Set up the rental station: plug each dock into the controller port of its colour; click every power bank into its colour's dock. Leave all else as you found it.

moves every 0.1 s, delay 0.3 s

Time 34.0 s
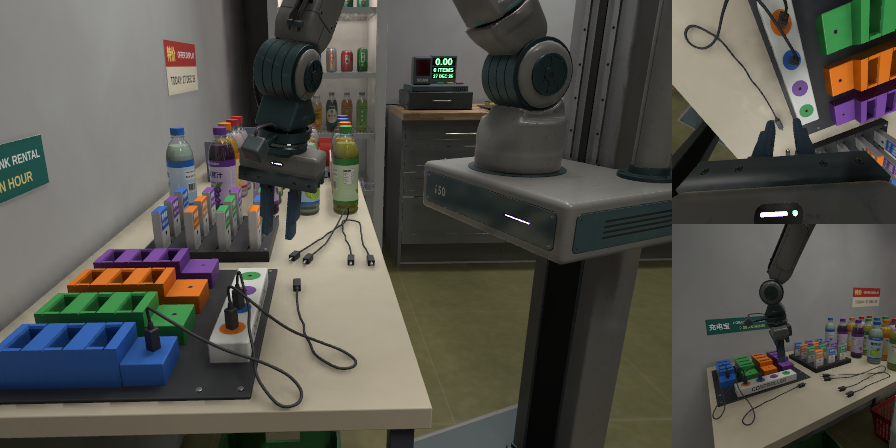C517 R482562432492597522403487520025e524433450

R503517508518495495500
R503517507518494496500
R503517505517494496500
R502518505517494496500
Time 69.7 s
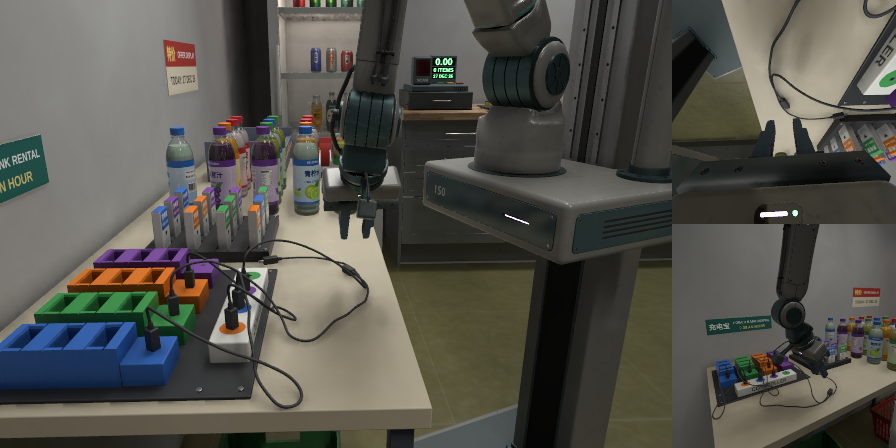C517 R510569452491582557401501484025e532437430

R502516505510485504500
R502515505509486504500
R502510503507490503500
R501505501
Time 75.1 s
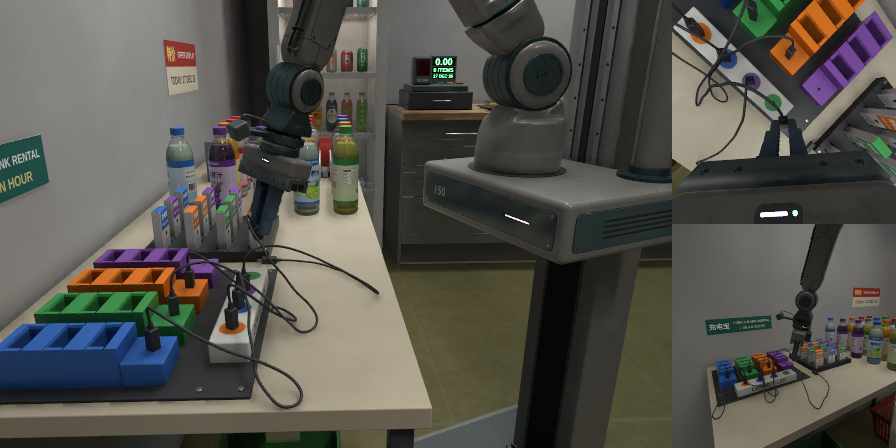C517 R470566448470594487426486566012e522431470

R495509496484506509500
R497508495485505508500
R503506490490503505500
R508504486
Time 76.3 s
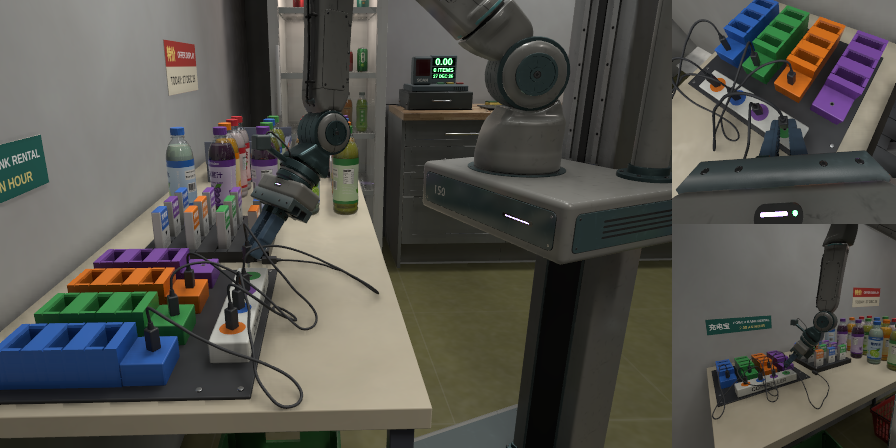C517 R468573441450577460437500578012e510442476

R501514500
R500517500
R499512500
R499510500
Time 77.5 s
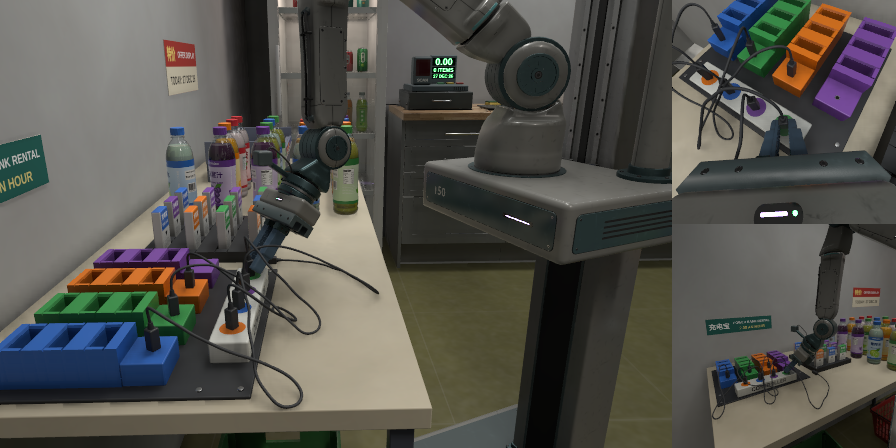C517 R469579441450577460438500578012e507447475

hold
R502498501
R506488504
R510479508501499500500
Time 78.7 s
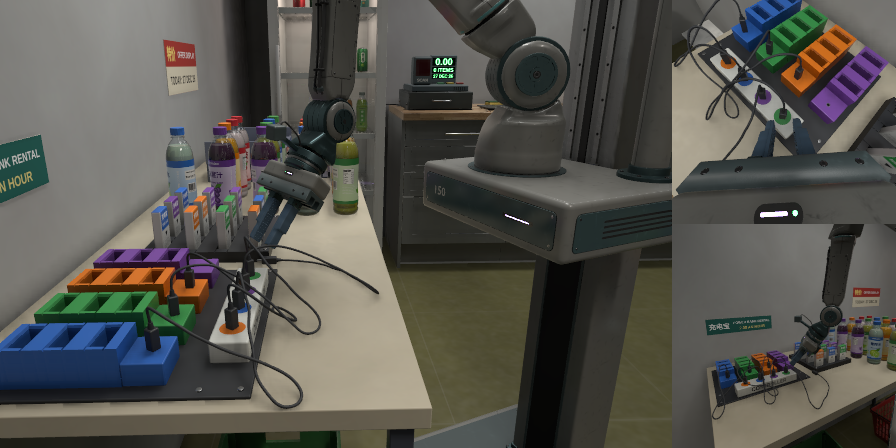C517 R473569447455580460420484558025e516436478

R501496507509484504500
R501497507509484504500
R501497507509484504500
R501497507509484504500
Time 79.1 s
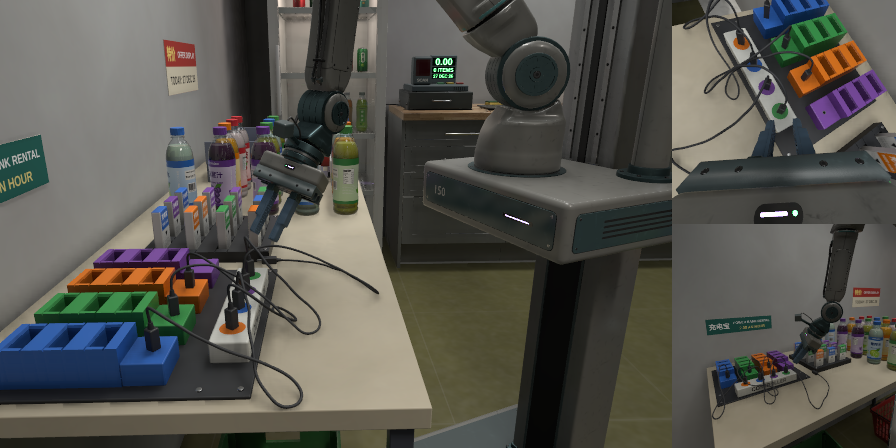C517 R473567449460582460410472534025e519434478

R501498507509484504500
R501499507509483503500
R501498508509483503500
R501498509509484503500
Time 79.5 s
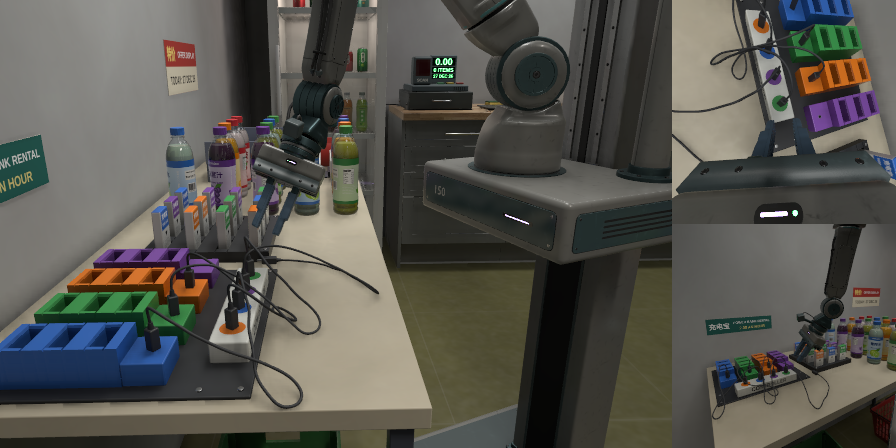C517 R474566452464585462407464507025e521432478

R502499509509484503500
R501500509509484503500e502498498
R501500510509484503500e502498497
R502501510509483503500e501499498
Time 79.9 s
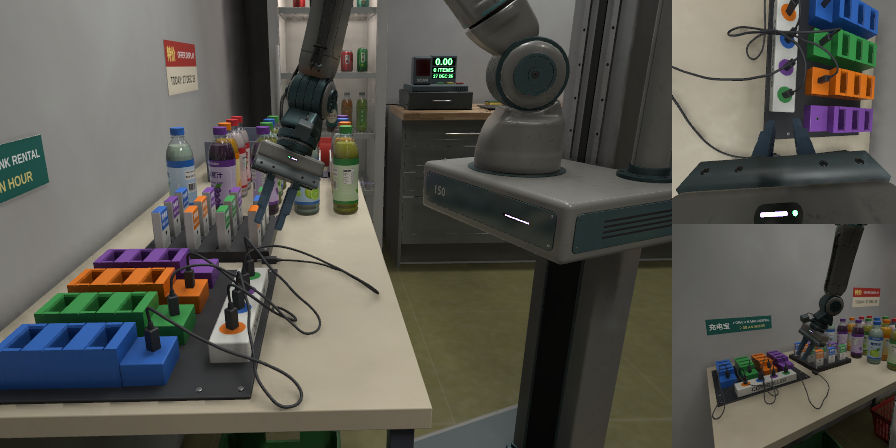C517 R474565456469589466411461478025e523431480

R502501511509483503500
R501502512509484503500
R501503511509484502500
R501504511510484502500
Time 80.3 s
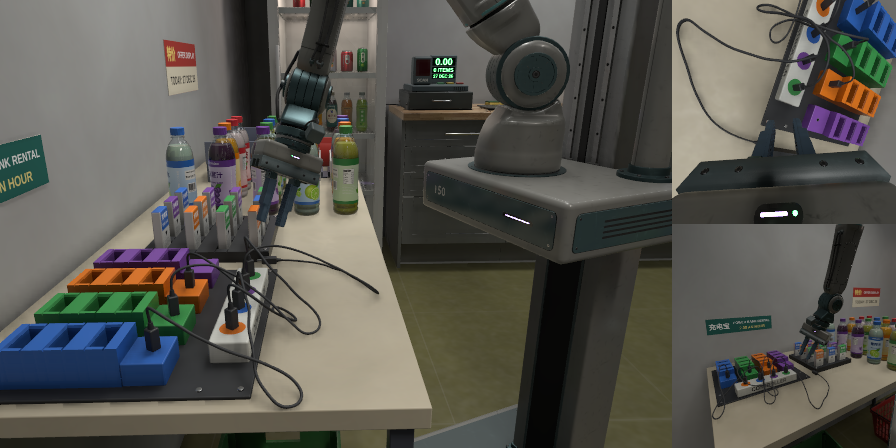C517 R475566460473592471422462451025e523430479

R501505510510484502500
R501506510510484502503
R501507510510484502500
R501508510511484502503
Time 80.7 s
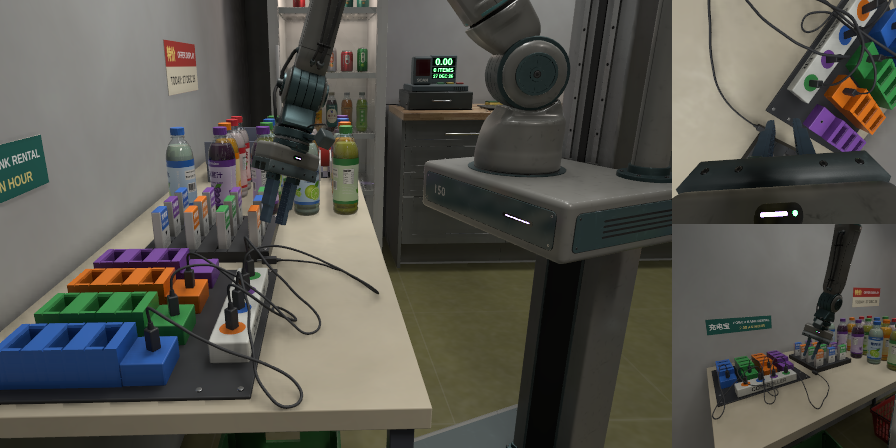C517 R475567465477595478438468429025e523430477

R500510510511485503500
R500512509512486503503
R501514510512486503500
R501516509512486503500
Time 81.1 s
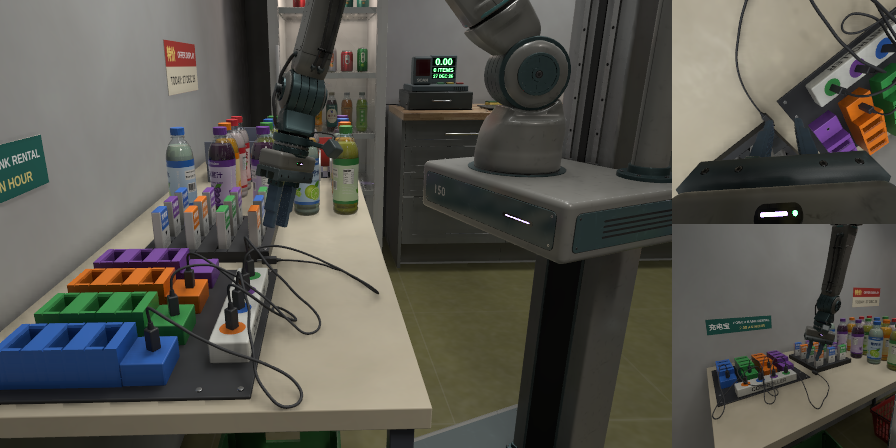C517 R475571469478597488458479412029e521432476

R500517510512488504500
R498516507511491504500e486516516
R498509503506495503500e491510505
R500503500502498502503e497503501
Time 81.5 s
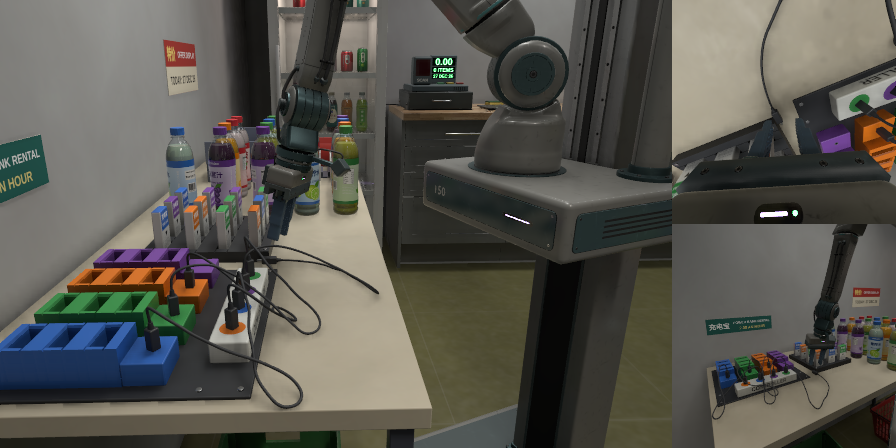C517 R476578474474597501478495403032e516438486

hold
hold
hold
hold
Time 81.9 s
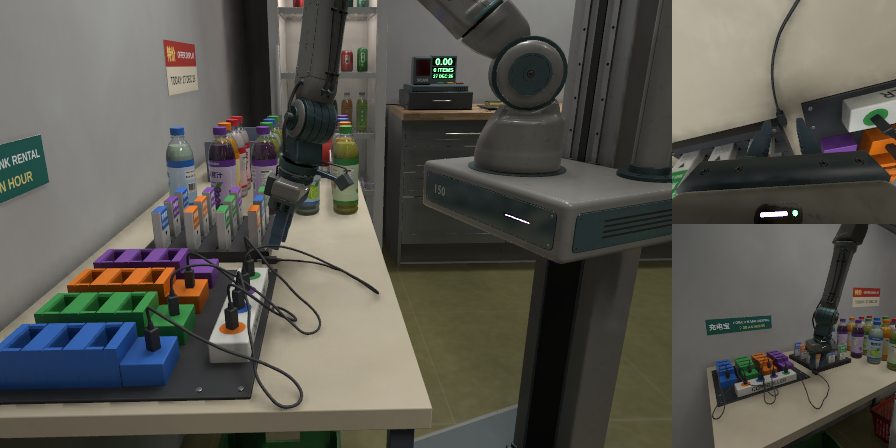C517 R475580474471596505482500402035e513440487

R500500500
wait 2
R498509501500499500500
R495518502500497500495
R495521502
R497518501500498500500
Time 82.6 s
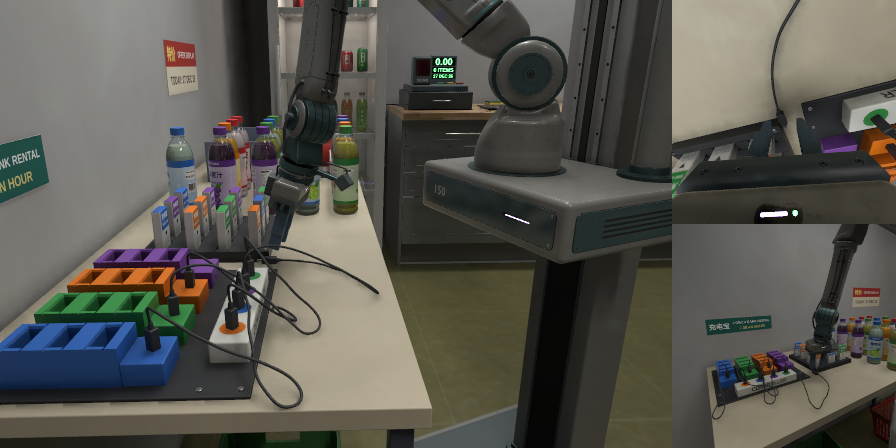C517 R475580474471596505483500402035e512441488

R499511500
hold
hold
R500499500500500500470
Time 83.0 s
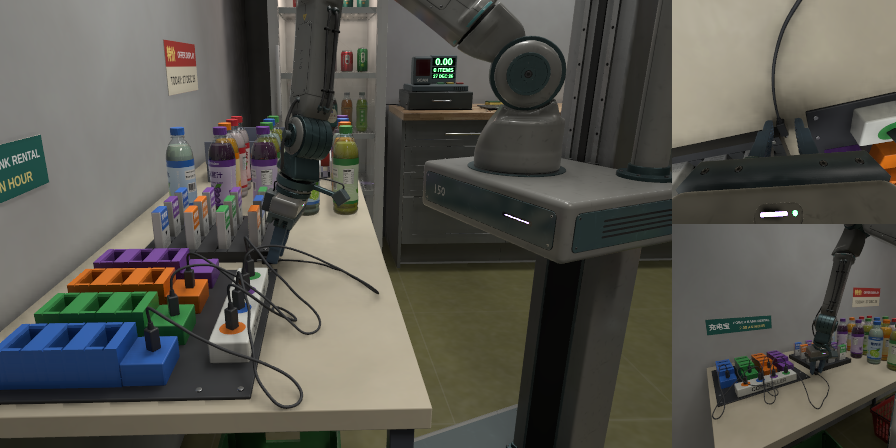C517 R474589475471596504486500401030e507449492

R500500500
hold
hold
R501500500500501500500
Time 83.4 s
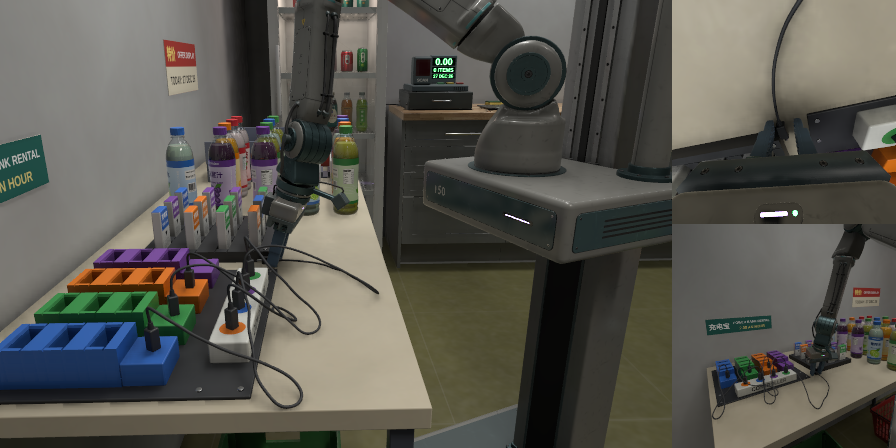C517 R473589475471596504486500401012e507449492

R505500497500507500500
R509499494500512500500
R510499493500516500500
R510500494500517499500
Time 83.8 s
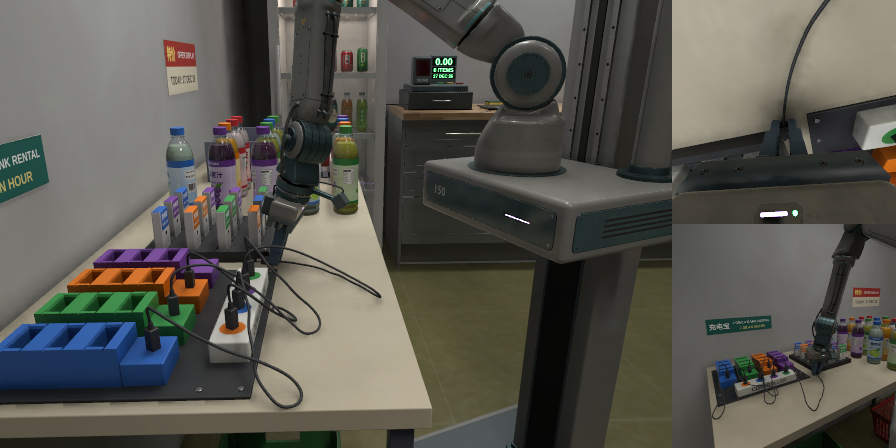C517 R474589475471596505484500401012e507449492

R510500494500517499500
R508500495500517500500e498502495
R508500495500518500500e498503496
R508500495500518500500
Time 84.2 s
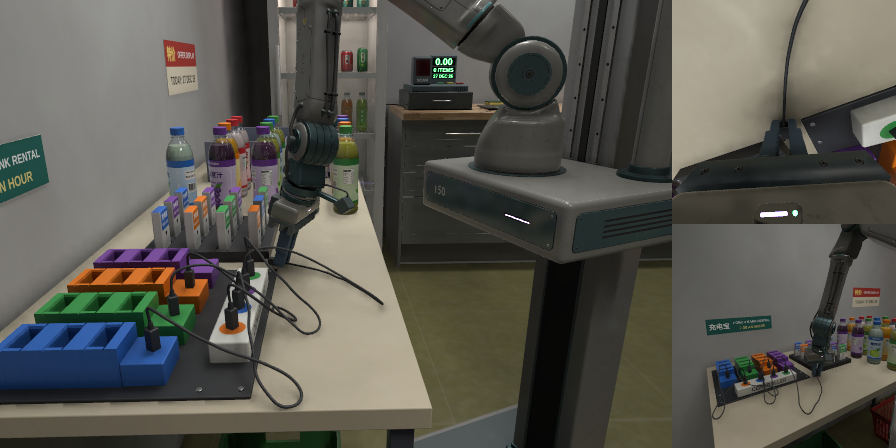C517 R478589472474596511462500408012e506449489

R508500494500517500500
R507500494500517500500
R507500495500518500500
R508500495500517500500
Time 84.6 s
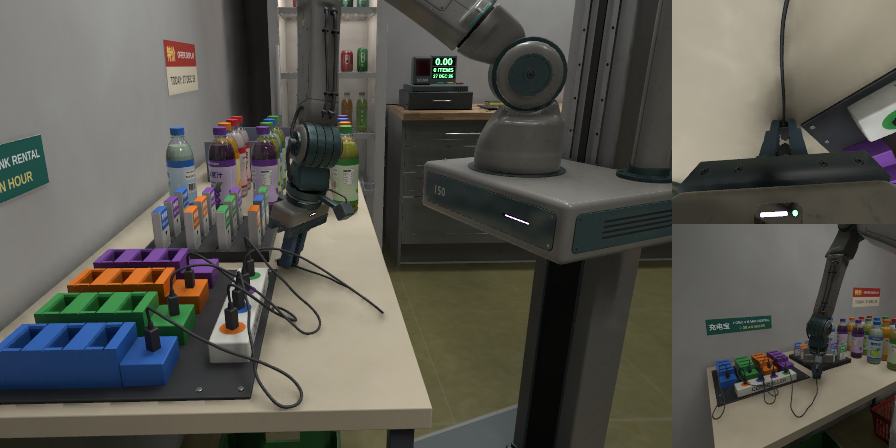C517 R482589470477596518438500421012e505450486

R507500495500515500500
R506500496500513500510
R504500498500508499506
hold
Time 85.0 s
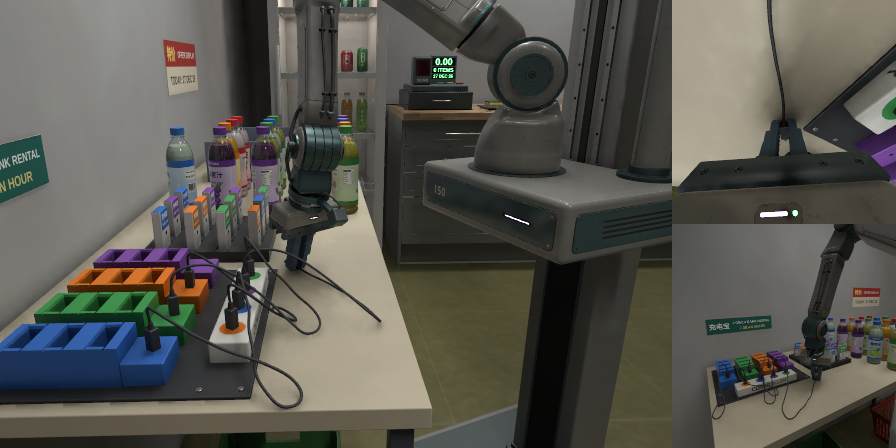C517 R485589468482596523420500440012e505451483

R500500500
R500500500501500501500
R499500501505500503500
R499499502509500505500
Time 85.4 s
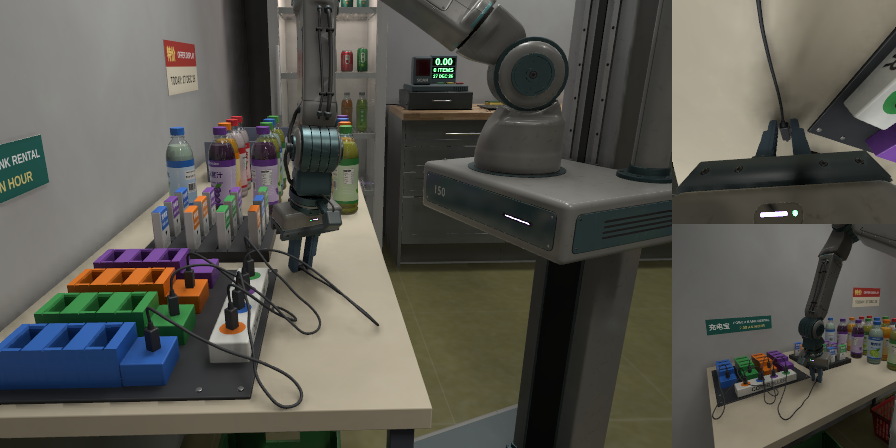C517 R486589467485596525415501448018e504451483

R499499502512500507500
R499499503514500509500
R498499503515500509500
R497499503515500509500e492516472
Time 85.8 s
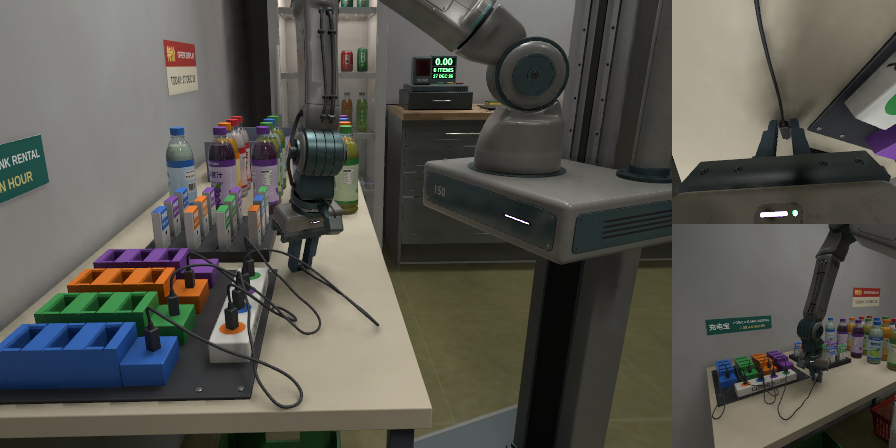C517 R486588467480592534415501448018e503452476

R498499503514500509500
R499499503514500509500
R499499501513500508500
R499499501511500507500
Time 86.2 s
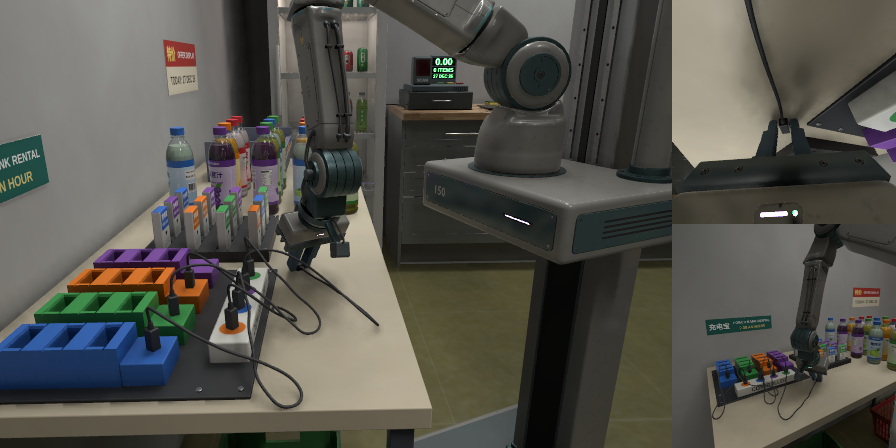C517 R485588469469579552415501448018e499459464

R499499501506500504500
R500500501502500501500
hold
R500500500
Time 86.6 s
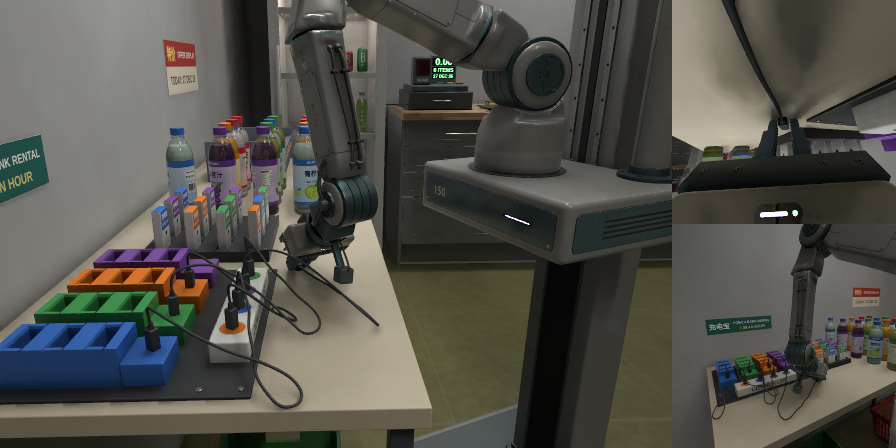C517 R484588469461565565415500448018e498465454

R500500500500499500500
R499500500500495500500
R498501500500491500500
R499500500500493500500
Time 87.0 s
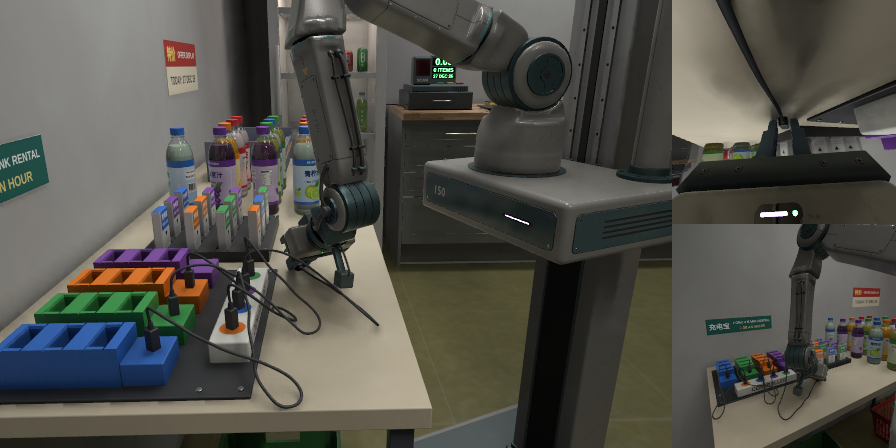C517 R484588469460564565415501448018e498465454

R500500500
hold
R500500500500500500482
hold
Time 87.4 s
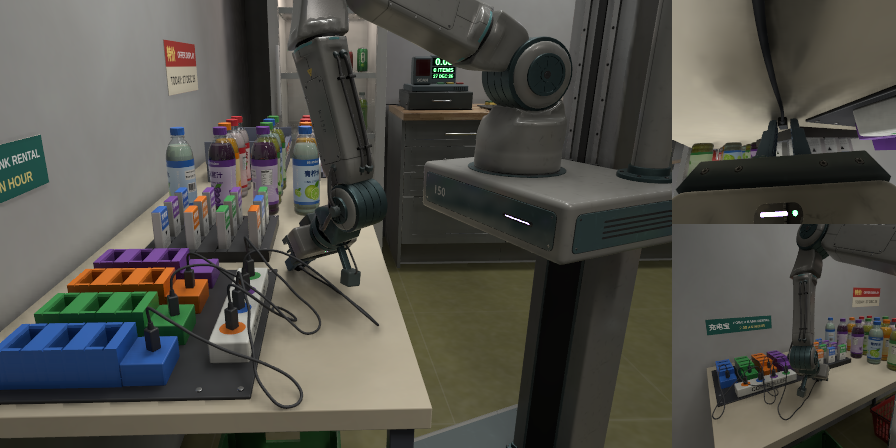C517 R484588469455564562420501440018e498465453

hold
hold
hold
hold
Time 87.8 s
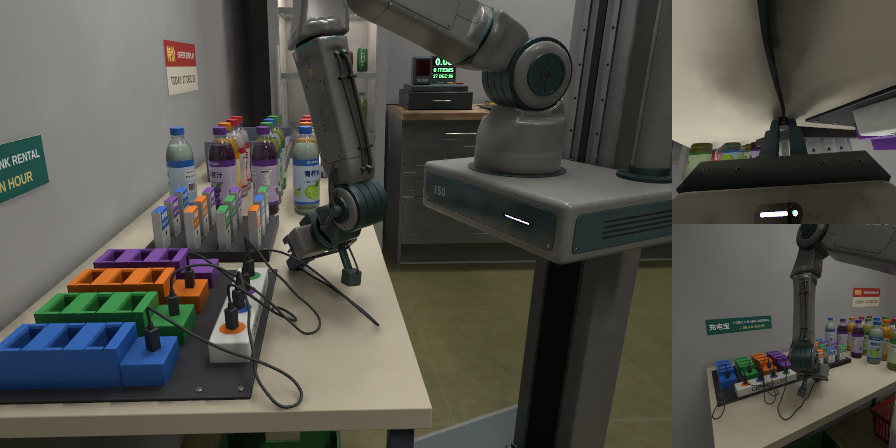C517 R484588469455564562420501440012e498465453

R500490500497502500500
R499479500494504500500
R499475499490507501500e513467523
R498477498486510502500
R497477498485511502500
R497477497484511502500
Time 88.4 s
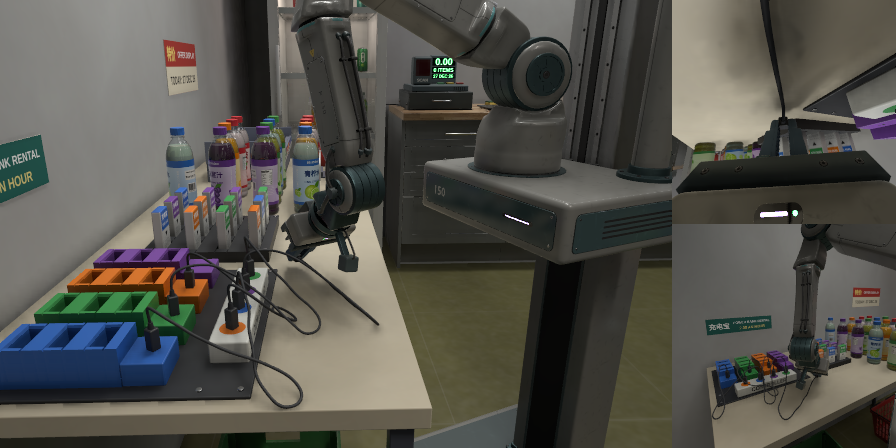C517 R484581469458569558417495445012e502456459

R498478497484511502500
R496478497484511501500
R494480496484510501500
R492482496484510502500
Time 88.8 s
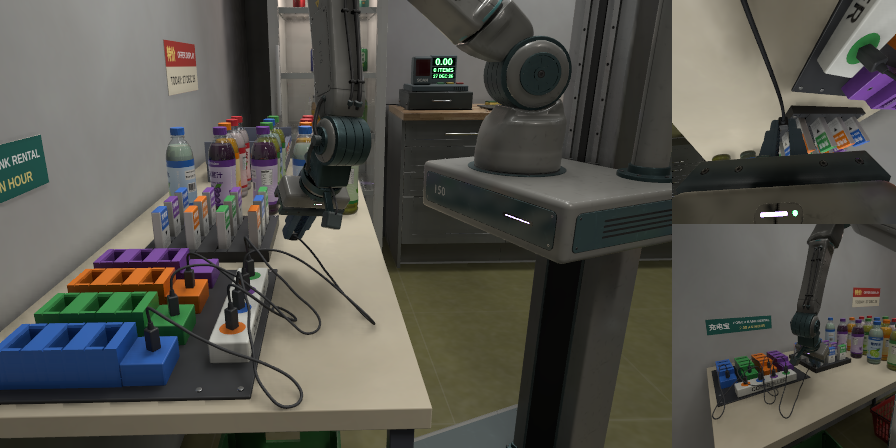C517 R482571468464580547409481463012e511441470

R490484495485511502500
R488486494485511502500
R486488493484511502500
R484490494484511502500
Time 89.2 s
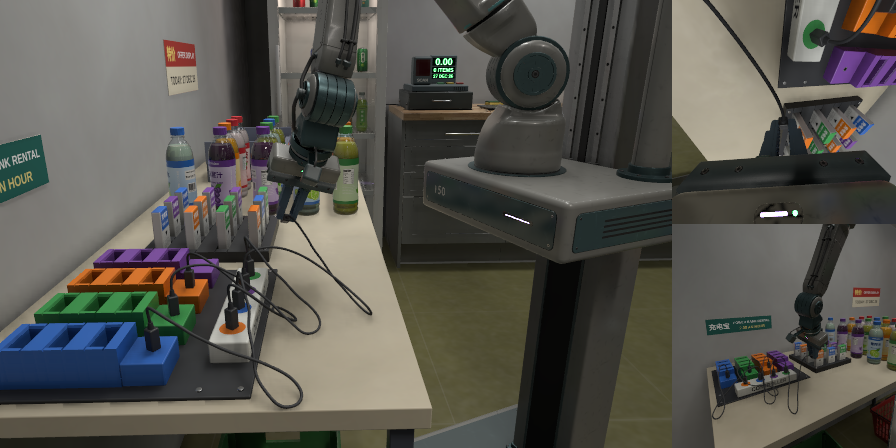C517 R479563466468589533405472484012e521432478

R481492493484510502500e505499519
R479495492484510501500
R477496492484511501500
R476497491484511502500
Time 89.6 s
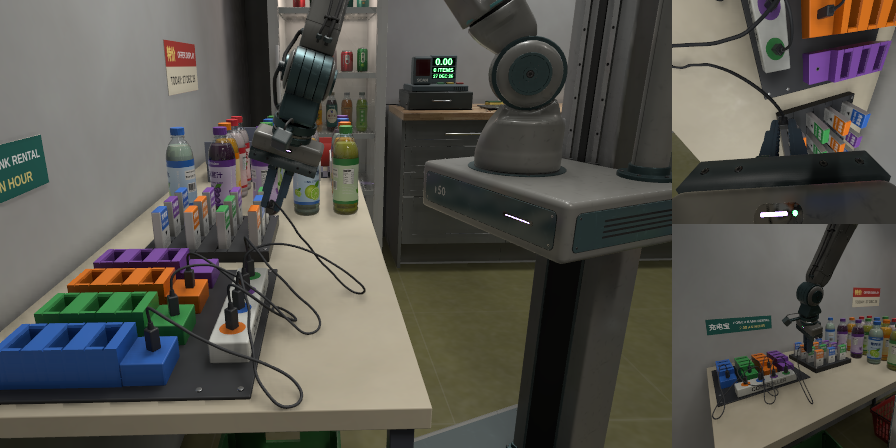C517 R472559463469594516406468506012e525429485

R476498491484511502500
R477498491484511502500
R478500492484511502500
R480502492484511502500
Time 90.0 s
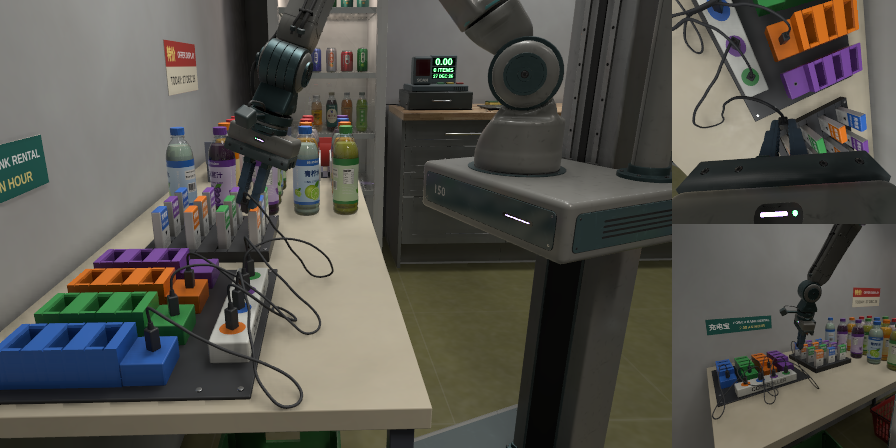C517 R462557460468595499409470530012e523432492

R482506493485510502500
R484509494485510502500
R487512494484511502500
R490515495484511502500
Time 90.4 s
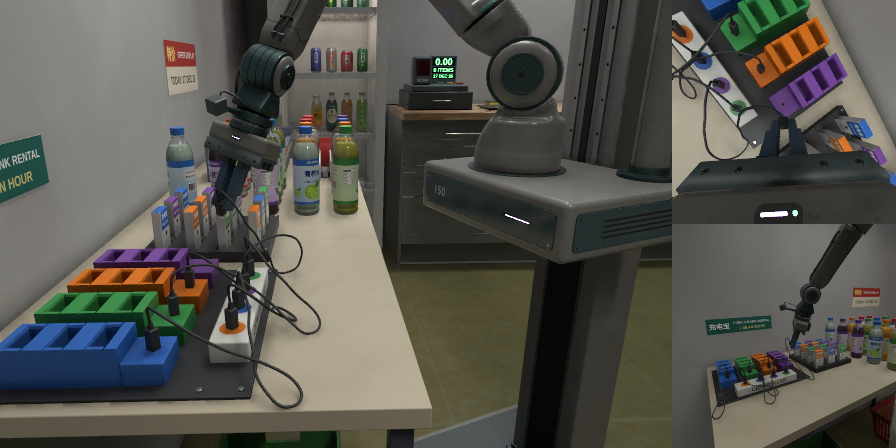C517 R453559456464592482417477550012e520436498

R492517495484511502500
R493519495485511502500
R494520498486510502500e483517487
R496518500488508502500
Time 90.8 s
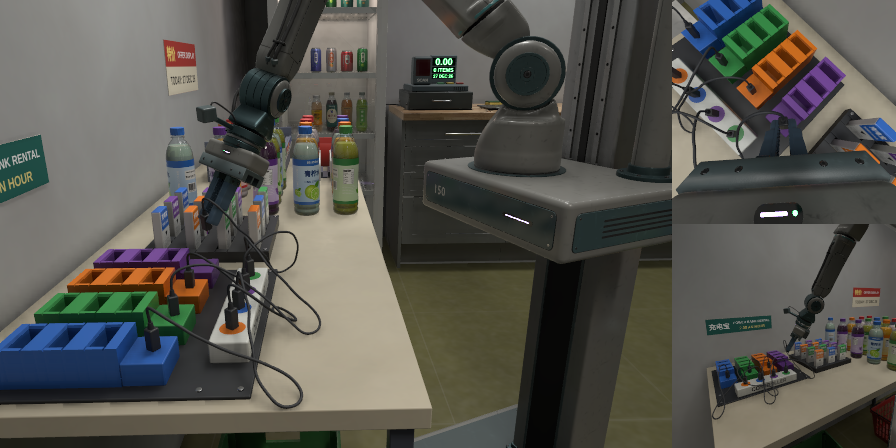C517 R449565454457584467427489568012e514439487

R498510500493505501500
hold
hold
hold
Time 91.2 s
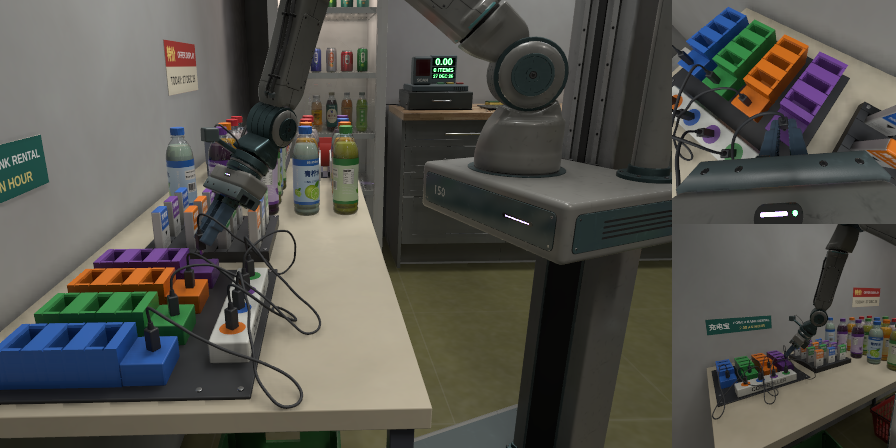C517 R447572453451577459436500577012e508446485

R501507499
R501514499
R500516500
R500514501
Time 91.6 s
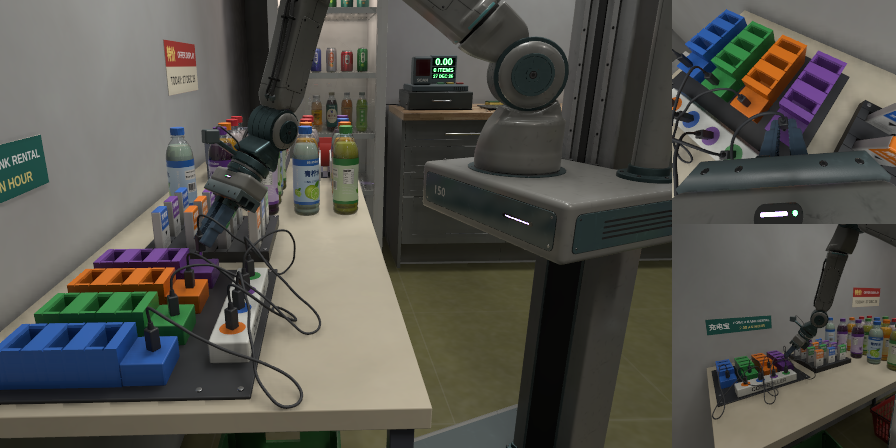C517 R447573453451577459436500577012e508446484

R501513500
R500515500
R500512500
R500510500
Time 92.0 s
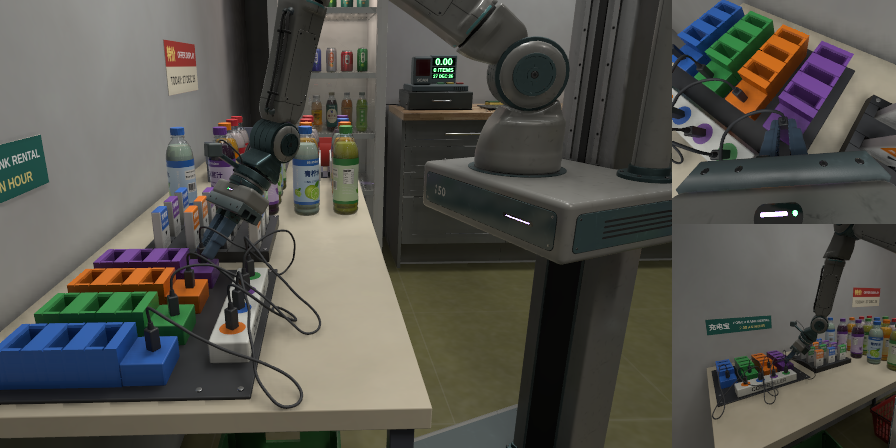C517 R447579453450576459436500577012e504451483

R500505500
R500500500
R500499500
hold
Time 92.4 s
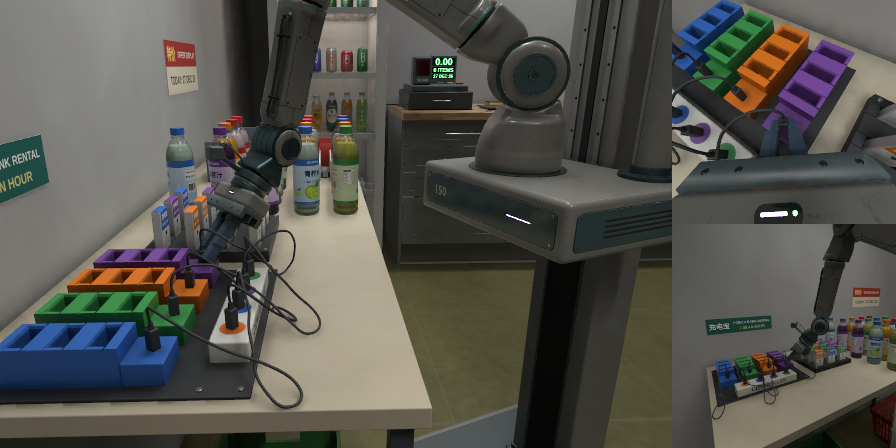C517 R447579453450576458436500577012e504451483

hold
R500499500500500500513
hold
hold
hold
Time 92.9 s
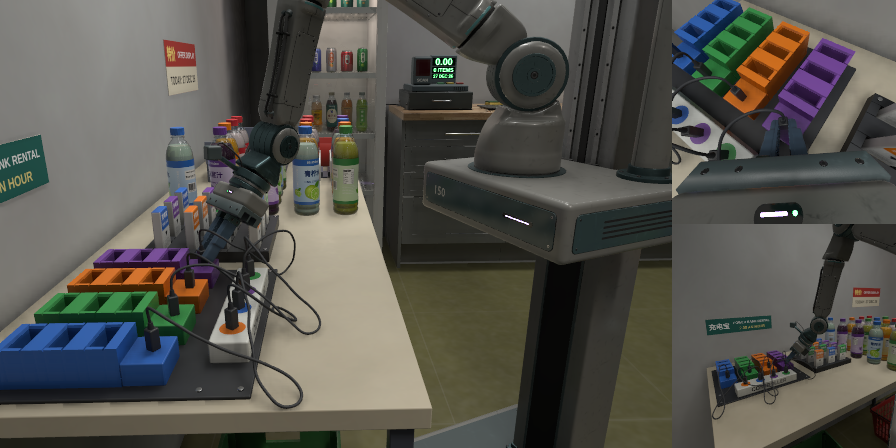C517 R447579453451577459436500577012e505451483

R503494502
R508482507
R510470510502503500510
R508462511506508501500
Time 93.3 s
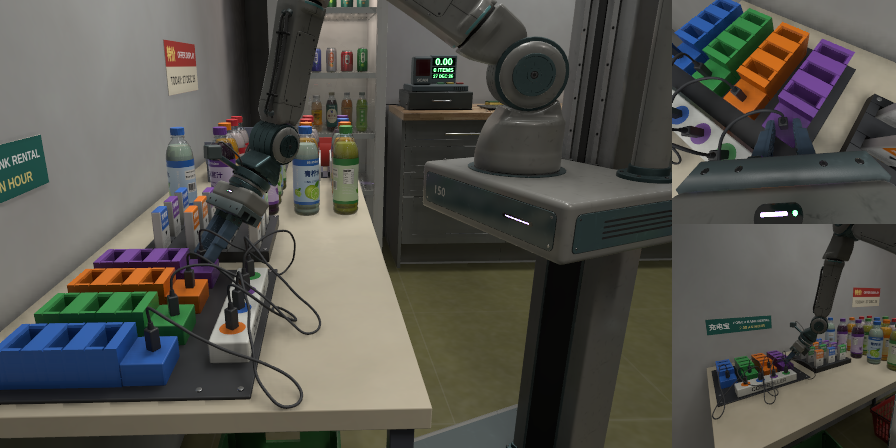C517 R447578453451577459436500577025e505449483

R504458508509512500516
R502455507510515498500
R502453509510516496513
R503453510509516495500
